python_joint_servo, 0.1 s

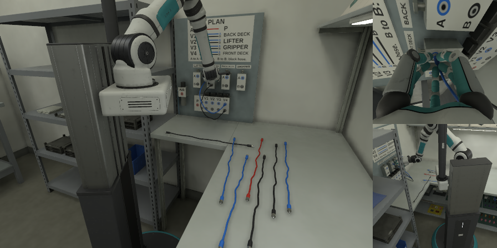R joints -51 43 111 144 56 65, 402 616 325, 15 96 -23, -78 -3 -63, 21, tips 0 -20 147, 18 -6 146, 8 15 145, -9 16 145, -18 -6 147. Torso joints 895. Base. Camera 224 -713 530, 1 93 -37, 100 -2 -2
arm.servo_j([-0.888, 0.753, 1.946, 2.510, 0.970, 1.133])
arm.gripper.move(0.021)
arm.move_thumb(0.000, -0.020, 0.147)
arm.move_index(0.018, -0.006, 0.146)
arm.move_middle(0.008, 0.015, 0.145)
arm.move_ring(-0.009, 0.016, 0.145)
arm.move_little(-0.018, -0.006, 0.147)
torso.move(0.895)
base.move(0.000, 0.000, 0.000)

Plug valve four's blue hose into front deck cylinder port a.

arm.servo_j([-0.884, 0.747, 1.948, 2.503, 0.967, 1.135])
arm.gripper.move(0.042)
arm.move_thumb(0.000, -0.030, 0.147)
arm.move_index(0.028, -0.010, 0.146)
arm.move_middle(0.010, 0.031, 0.141)
arm.move_ring(-0.011, 0.027, 0.141)
arm.move_little(-0.029, -0.010, 0.147)
